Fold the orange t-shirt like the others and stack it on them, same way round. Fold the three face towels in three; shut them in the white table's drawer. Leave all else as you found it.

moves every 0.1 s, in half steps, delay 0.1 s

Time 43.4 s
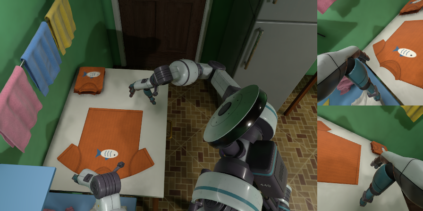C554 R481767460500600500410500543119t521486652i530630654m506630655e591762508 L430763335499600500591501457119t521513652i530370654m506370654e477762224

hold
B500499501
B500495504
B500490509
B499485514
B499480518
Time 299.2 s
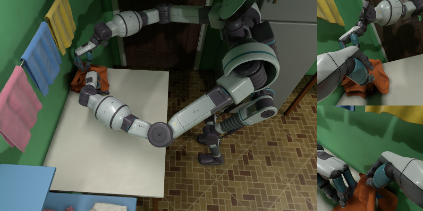C554 R392757509487593465406477475000t521545654i533561655m506563653e516721602 L413770496504587549524547415024t520466653i531420655m506423655e506737384

L516508506483508505500i499495500
L517510508483508505500i500498500
L515510508481510505500t501500500i500500499
L513510511481510505500
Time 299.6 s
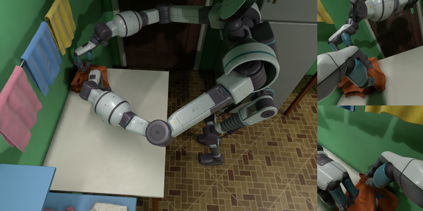C554 R392757509487593465406477475000t521545654i533561655m506563653e516721602 L415772497503592539518538409033t521469653i530416655m506416654e504733383

L513512511483510505500
L511514511483510505500
L511516510482512503500
L507516511480510503500
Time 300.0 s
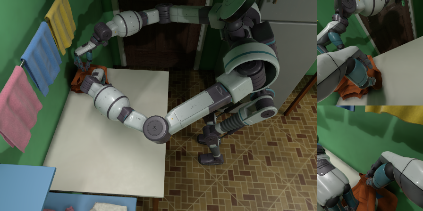C554 R392757509487593465406477475000t521545654i533561655m506563653e516721602 L418775499502597525509525403033t521469653i530416654m506416654e500729387

L509520510480510503500e482476519
L507524511480508503500e483478521
L504526507480506503500e485482523
L504530507482506503500e488486524
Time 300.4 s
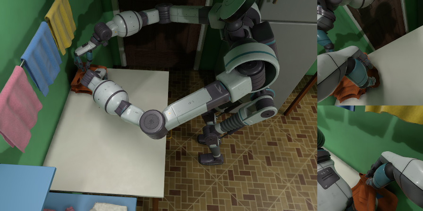C554 R392757509487593465406477475000t521545654i533561655m506563653e516721602 L419780500501599512503512401033t521469653i530416654m506416654e498725390

L502532506484504502500
L501528502486502502500
L502522501490500501500
hold
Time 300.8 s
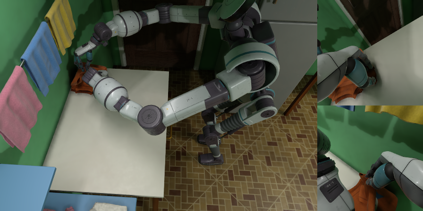C554 R392757509487593465406477475000t521545654i533561655m506563653e516721602 L420786500500600501500501400033t521469653i530416654m506416654e496723395

L500504500498500501500
hold
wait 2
L500502500
L500506500
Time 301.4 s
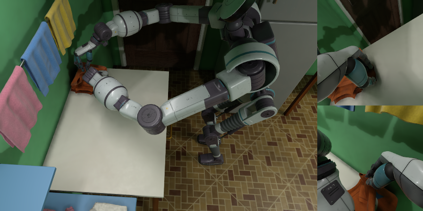C554 R392757509487593465406477475000t521545654i533561655m506563653e516721602 L420787500500600500501500400033t521469653i530416654m506416654e495723396

L500508500
L500508500
L500506500
L502508499
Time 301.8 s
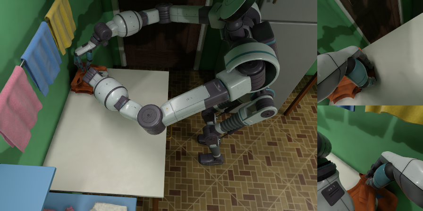C554 R392757509487593465406477475000t521545654i533561655m506563653e516721602 L420788500500600500501500400033t522469653i530416654m506416654e495724396

L500508500
hold
Lt500499500
Lm500500501
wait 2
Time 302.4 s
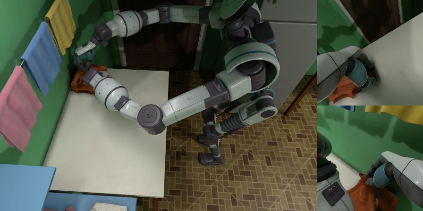C554 R392757509487593465406477475000t521545654i533561655m506563653e516721602 L420788500499600500501500400032t521469653i530416654m506416655e495724396

Li499499501
L501508498504500499500
L501508498506500498500
L499508498506500498500t500499501
L499508498506500498500
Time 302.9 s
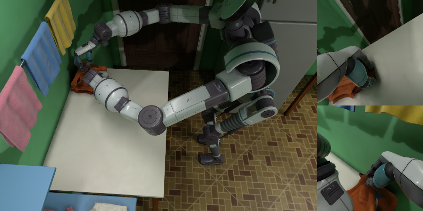C554 R392756509487593465406477475000t521545654i533561655m506563653e516721602 L420788500500600502501502400032t521468653i529415655m506416655e496725395

hold
L500510500i501501499
hold
Lt501501500
hold
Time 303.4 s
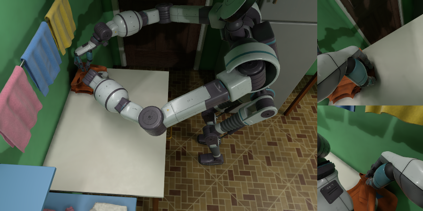C554 R392756509487593465406477475000t521545654i533561655m506563653e516721602 L420788500500600504501504400032t521468654i530416654m506416655e496725395

Lt501495499i500503500m500505499
L500508500i500504500m500506499
Lt500494500m500506500
Li500504500m500505500
Lt500497500i500504500m500505500
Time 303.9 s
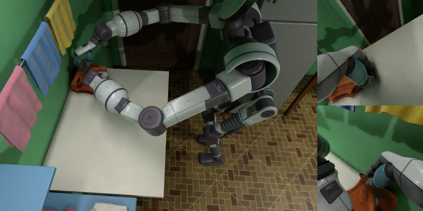C554 R392756509487593465406477475000t521545654i533561655m506563653e516721602 L420788500500600504501504400021t521463653i530420654m506422655e496726395

Lt500496500i500504500m500505500
Lt500495500i500504500m500505500
L498506501i500504500m500505500
Lt500495500i500504500m500506500
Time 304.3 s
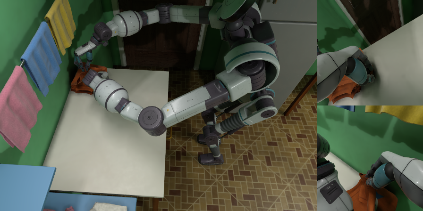C554 R392756509487593465406477475000t521545654i533561655m506563653e516721602 L420788500500600504501504400011t521458653i530426654m506428655e496726395

Lt500495500i500504500m500506500
Lt500495500i500504500m500506500
Lt500495500i500505500m500506499
L501508502t500495500i500505500m500506499
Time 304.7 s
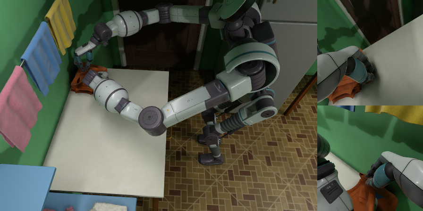C554 R392756509487593465406477475000t521545654i533561655m506563653e516721602 L420788500500600504501504400001t521454654i530430655m506435655e496726395

Lt500494500i500505500
L500508500t500499499i500506499
Lt501499499i500507499m500502499
Lt501491497i499505498m500503498
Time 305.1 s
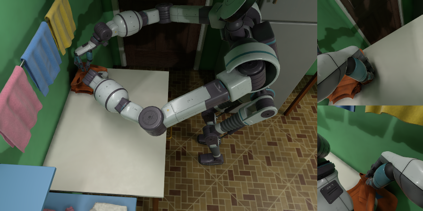C554 R392756509487593465406477475000t521545654i533561655m506563653e516721602 L420788500500600504501504400000t521454654i530434655m506436656e496726395

L500506500t502480495i499510496m501506497
Lt503470490i499515493m501509495
Lt504468488i499518492m501511495
L498508501
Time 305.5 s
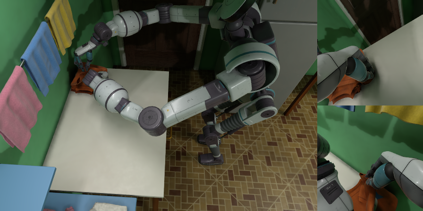C554 R392757509487593465406477475000t521545654i533561655m506563653e516721602 L420788500500600504501504400000t520451654i531434655m506436655e496726395

hold
Li499519491
hold
Li498519492
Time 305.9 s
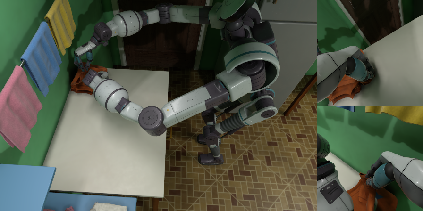C554 R392756509487593465406477475000t521545654i533561655m506563653e516721602 L420788500500600504501504400000t520450654i532435655m505436655e496726395

Li496517493
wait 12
L499504498
L501500498504500499500
L501492496506500500500i497517492
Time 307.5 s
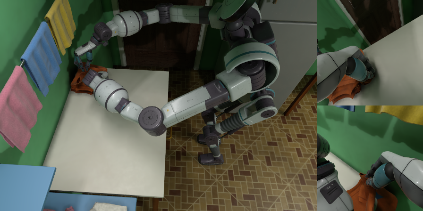C554 R392757509487593465406477475000t521545654i533561655m506563653e516721602 L420788500500600505501505400000t519450654i532436655m505436656e497726394

L501486496508500500500
L501482496510500499500
L501482496510500497500
L501482496510500497500
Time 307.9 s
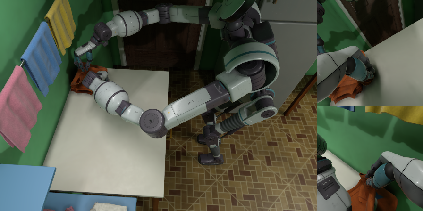C554 R392757509487593465406477475000t521545654i533561655m506563653e516721602 L420784499501599511501511401000t520450654i532437655m505436656e498727392

L501482496510500499500
L501486496
L501490498504500499500
hold
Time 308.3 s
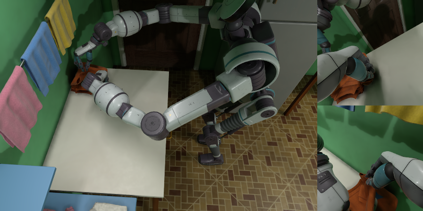C554 R392757509487593465406477475000t521545654i533561655m506563653e516721602 L421781499501599516501516401000t520450654i532437655m505436656e499728390

L500500500502500499500
hold
hold
hold
hold
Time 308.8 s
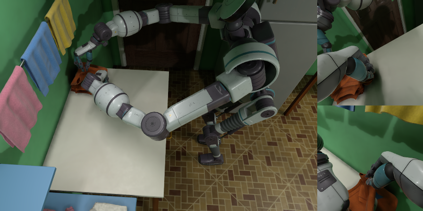C554 R392757509487593465406477475000t521545654i533561655m506563653e516721602 L421781499502598517501517402000t520450654i532437655m505436656e499729390

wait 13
L498496501501496496500
L496490499504490491500
L493486498505484488500
L493484498506480484500
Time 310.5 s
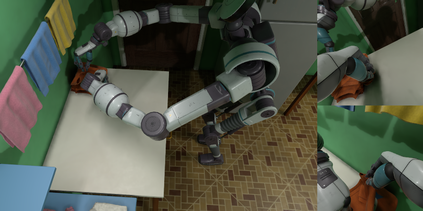C554 R392757509487593465406477475000t521545654i533561655m506563653e516721602 L420779499506598520508519402000t520450654i532437655m505436656e500728389

L493482498507478481500
L493482498507478480500e500494492
L491482496506476478500e499490490
L489482499505474478500
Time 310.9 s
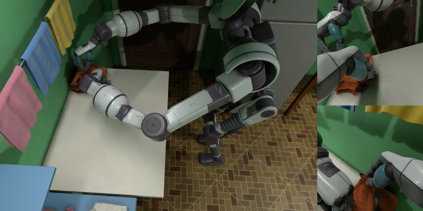C554 R392757509487593465406477475000t521545654i533561655m506563653e516721602 L419776499515596525524521405000t520450654i532437655m505436656e500728388

L489486499502474477500
L489488499500476477500
L489488499498476478500
L489488499496476478500
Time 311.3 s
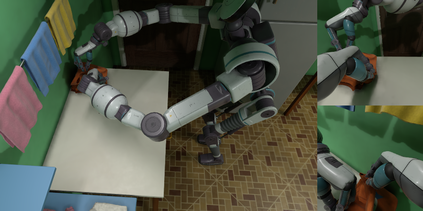C554 R392757509487593465406477475000t521545654i533561655m506563653e516721602 L417773499527591530547515413000t519450654i532437654m505436656e499725387

L487490499496476478500
L487490499496476478500t505470488
L487492499496476478500
L487492497496476478500m502512494
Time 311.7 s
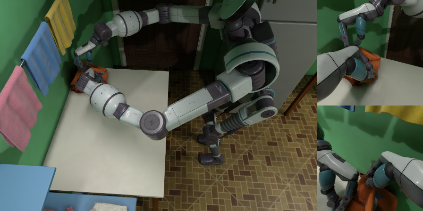C554 R392757509487593465406477475000t521545654i533561655m506563653e516721602 L415770499536587534563504422000t520447653i531442653m505435656e498722388

L487494497496476476500m502513493e491478505
L487494497496476476500e491478505
L485494500496476478500i497512494e491482506
L487498499496476478500m500514493e493488506
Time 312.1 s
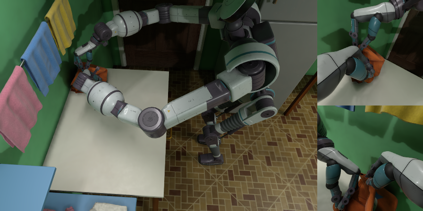C554 R392757509487593465406477475000t521545654i533561655m506563653e516721602 L413769498544582538574492433000t520447653i532440653m507434656e496719389

L487496497496476478500e491484506
L487500497496476476500
L487502497496476476500
L487502499496476478500
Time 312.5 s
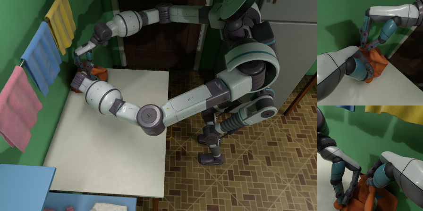C554 R392757509487593465406477475000t521545654i533561655m506563653e516721602 L410769498551574545582475449000t518447653i529439653m504435656e494716391

L485500500496476478500
L487502499496476478500
L487504499496478478500
L489504497497480480500
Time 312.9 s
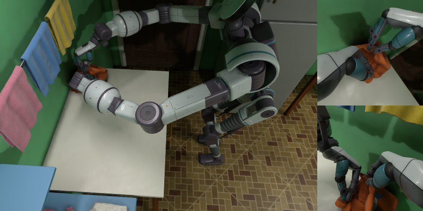C554 R392757509487593465406477475000t521545654i533561655m506563653e516721602 L408768499553567551584462462000t518447653i529439653m504435656e494715393

L491502498498484484500
L494502500497488488500
L496500501498494494500
hold
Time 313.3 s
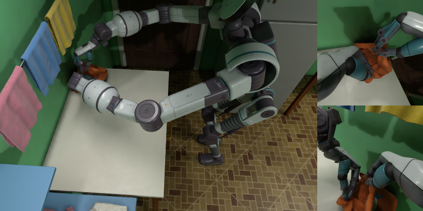C554 R392757509487593465406477475000t521545654i533561655m506563653e516721602 L406769498555562556583452472000t518447653i528439653m504435656e493714395

L500500500
hold
L500500500500498500500
L498500499499496496500
L495502497499490490500
L491504498498486484500e496490509
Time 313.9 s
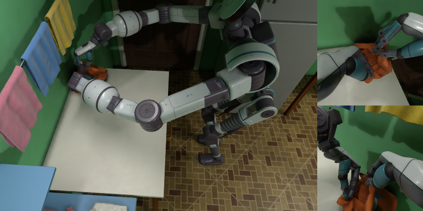C554 R392757509487593465406477475000t521545654i533561655m506563653e516721602 L405769498555561557583450474000t518447653i528439653m504435656e492714395

L489506499497482482500e494488510
L487502497497478480500
L489506497496476476500
L488506495496474476500
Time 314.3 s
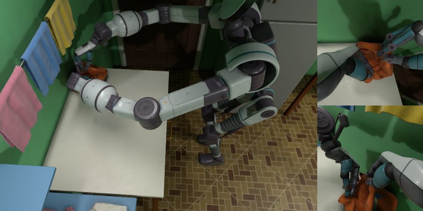C554 R392757509487593465406477475000t521545654i533561655m506563653e516721602 L403769498554554564578439486000t518447653i528439653m504435656e491712397

L489508497496474476500
L489508497496476476500
L489508499496476476500
L489508499496476476500
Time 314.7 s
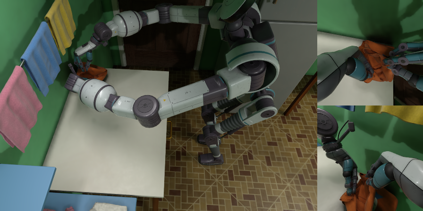C554 R392757509487593465406477475000t521545654i533561655m506563653e516721602 L401771498551547573567426501000t518447653i528439653m504434657e490711400

L491508496496476476500
L491508496496476476500
L491510496496476476500
L493510498496478478500e495494514
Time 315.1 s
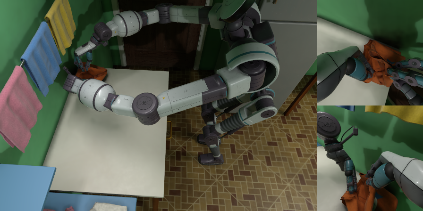C554 R392757509487593465406477475000t521545654i533561655m506563653e516721602 L399772498545541579554416513000t518447653i528439653m504434657e490711402

L493510498497480480500e497494511
L494506500498484484500e499496511
L498506499497488488500
L498504501498492494500
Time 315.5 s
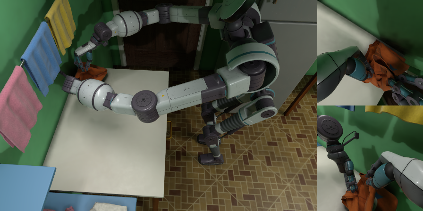C554 R392757509487593465406477475000t521545654i533561655m506563653e516721602 L397774497538536585537410522000t518447653i528439653m504434657e489711405

L500504500499498498500
hold
hold
hold
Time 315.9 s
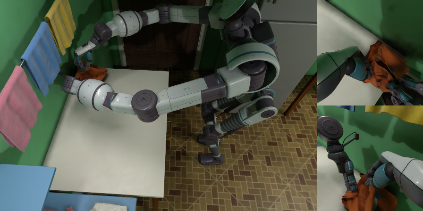C554 R392757509487593465406477475000t521545654i533561655m506563653e516721602 L397774497537536586535409523000t518447653i528439653m504434657e489711405

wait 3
L500500500t506476490i500512495m502511494
Lt505491496i501500499m502502497
L500498500t504510500i501490501m501492499
Lt504513501i501484502m500491500
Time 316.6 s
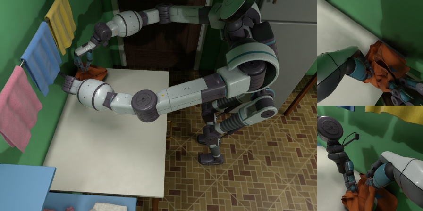C554 R392757509487593465406477475000t521545654i533561655m506563653e516721602 L397774497537536586535409523000t518448653i529438653m505433656e489711405

Lt504517501i501484502m501490500
Lt501510500i500491500m501488499
Lt500503500i500497500m501487499
Lm501487501
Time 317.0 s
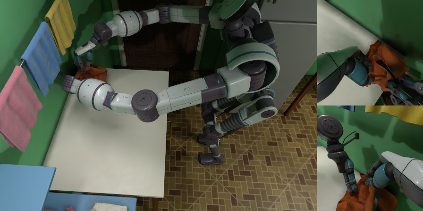C554 R392756509487593465406477475000t521545654i533561655m506563653e516721602 L397773497537536586535409523018t522463653i530422654m506428652e489710405

Lm500487502
L498506499m500488503
L498504499
L499504496m499490504
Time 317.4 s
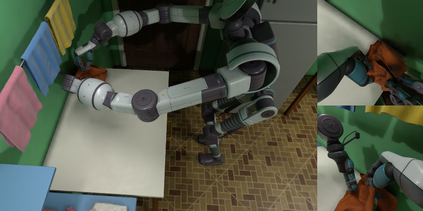C554 R392756509487593465406477475000t521545654i533561655m506563653e516721602 L397772497537537585535409524021t522462654i530421655m507422652e489710405

L499502496
Lm499493503
Lm499495502
hold
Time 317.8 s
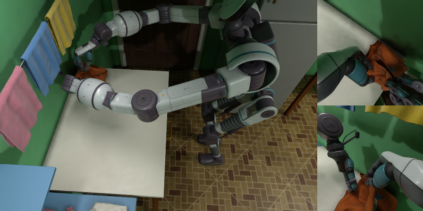C554 R392757509487593465406477475000t521545654i533561655m506563653e516721602 L397772497537536585535409523022t522462654i530421655m506418655e489710405

Lm499497501
Lm499498501
Lm499499501
L500504494
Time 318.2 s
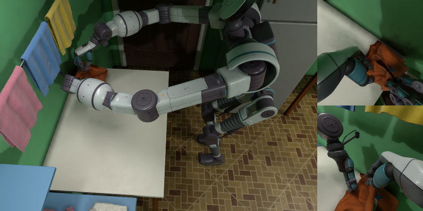C554 R392757509487593465406477475000t521545654i533561655m506563653e516721602 L396772497537536585536409523022t522462654i530421655m506419656e489710405

L500502484501498498500m500499500
L500502469m500499500
L499500457m500499500
L499498449500502500500m500500499
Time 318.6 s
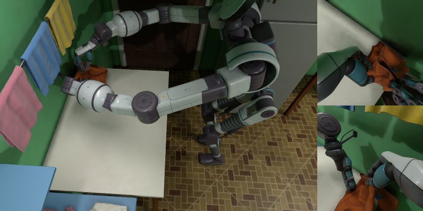C554 R392757509487593465406477475000t521545654i533561655m506563653e516721602 L396772492537536586535409523022t522462654i530421655m505419655e490710401

L500492446501506504500m500502499
L503490443503510510500e511492458
L506490445502516516500m500502500
L509488448504522522500
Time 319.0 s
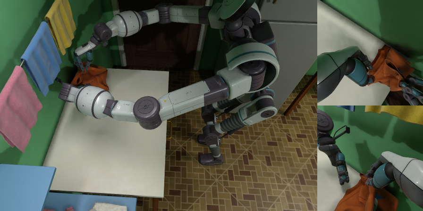C554 R392756509487593465406477475000t521545654i533561655m506563653e516721602 L397770480540537584542411519021t522462654i530421655m506421655e492709393

L512490453504524524500
L513490457504526524500
L516490459504526524500
L517490462504524524500
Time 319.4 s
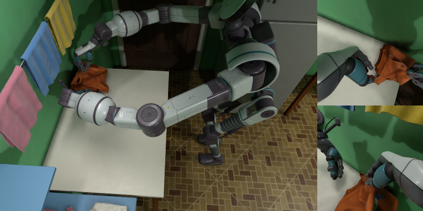C554 R392757509487593465406477475000t521545654i533561655m506563653e516721602 L400769471547542577558419509020t522462654i530421655m506422655e495709386

L517488464504524524500
L518490468504524524500e517496462
L521490470504526522500
L521490472504526524500
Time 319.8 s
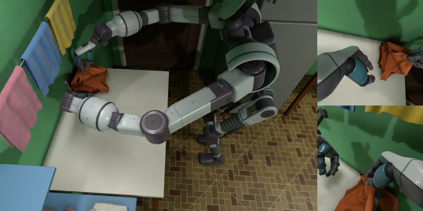C554 R392757509487593465406477475000t521545654i533561655m506563653e516721602 L404767464552549570572430496020t522462654i530421655m506422655e499710377

L522492475504524524500
L522492480504522522500
L523492484503522520500
L520494490503520518500
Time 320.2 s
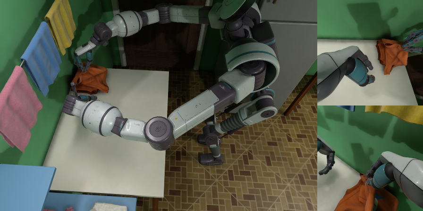C554 R392757509487593465406477475000t521545654i533561655m506563653e516721602 L409765458555558560581445479020t522462654i530421655m506422655e504710369

L515496494502516514500
L510498497503510510500
hold
L502500499
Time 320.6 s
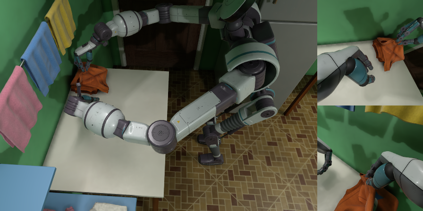C554 R392757509487593465406477475000t521545654i533561655m506563653e516721602 L412765457555562557583452472020t522462654i530421655m506422655e506711366

hold
hold
L502500508499504504500t500503500i500497500m500497500
L505500517499510511500t500506500i500494500m500493500
L506502530498518515500t500506500
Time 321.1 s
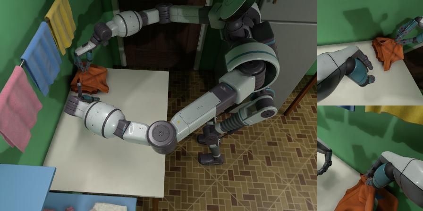C554 R392757509487593465406477475000t521545654i533561655m506563653e516721602 L412765458555563556583453471023t521464654i530420655m506420655e506711366

L507504535499522519500e491500513
L509504543498524523500
L511504543498526525500
L511504543498528525500
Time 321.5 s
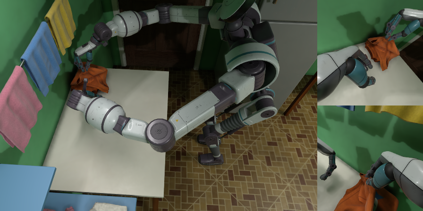C554 R392757509487593465406477475000t521545654i533561655m506563653e516721602 L414766467552573544583467456033t521469653i530416655m506415655e504712369

L511506541498528525500
L511506541498528525500
L510508539498528525500
L510508537500530525500e492504517
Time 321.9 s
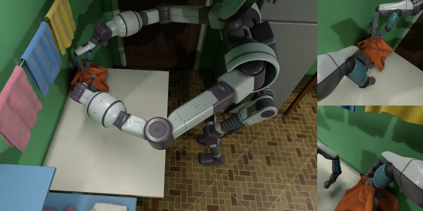C554 R392757509487593465406477475000t521545654i533561655m506563653e516721602 L416768474546583533577481439033t521469653i530416655m506415655e502714373

L510508537500530523500
L510508537500530523500
L509510535500530523500
L508508531500530523500
